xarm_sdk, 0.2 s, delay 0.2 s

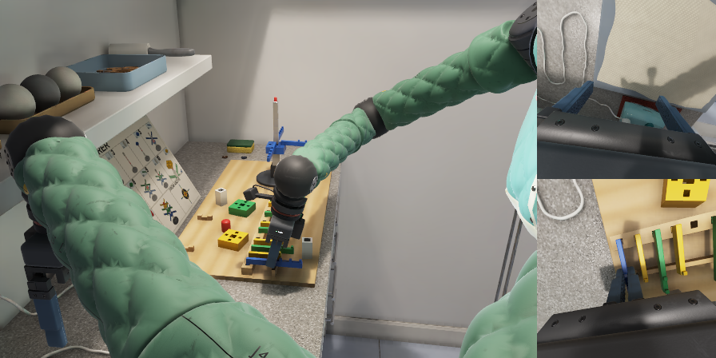R 618 -129 48, 25 -1 -97, -3 -100 0, 7. L 808 304 244, 0 0 -100, 0 100 0, 110. Base. Camera 488 787 642, 13 -91 -40, -99 -14 -2
right.set_servo_cartesian([618.1, -129.3, 47.7, -179.8, -14.5, -2.0])
right.set_gripper_position(51)
left.set_servo_cartesian([807.8, 304.5, 243.8, -180.0, -0.1, -180.0])
left.set_gripper_position(850)
base.move(0.0, 0.0, 0.0)

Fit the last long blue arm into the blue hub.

right.set_servo_cartesian([630.7, -137.8, 87.4, -179.9, -14.5, -1.7])
right.set_gripper_position(0)
left.set_servo_cartesian([807.8, 304.6, 243.7, -180.0, -0.1, -180.0])
